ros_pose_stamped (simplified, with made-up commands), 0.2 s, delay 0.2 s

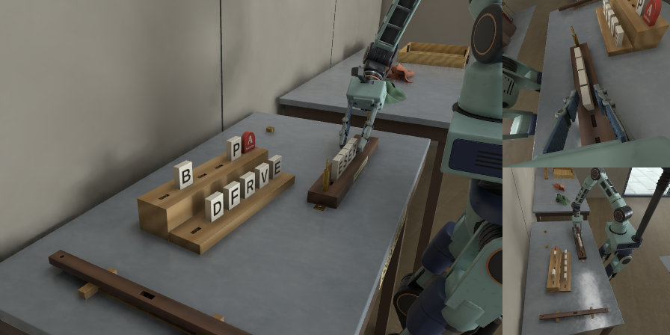R 330 -143 876, -1 74 -67, 100 0 -1, 36. Base. Camera 84 958 1292, 40 -82 -41, -89 -45 1
pose: {position: {x: 0.3297, y: -0.1431, z: 0.8760}, orientation: {x: -0.650, y: -0.644, z: -0.281, w: 0.290}}
gripper: {position: 0.0361}
base: {forward: 0.0000, left: 0.0000, turn_left: 0.000}

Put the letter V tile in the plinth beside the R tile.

pose: {position: {x: 0.3396, y: -0.1267, z: 0.9112}, orientation: {x: -0.651, y: -0.643, z: -0.281, w: 0.288}}
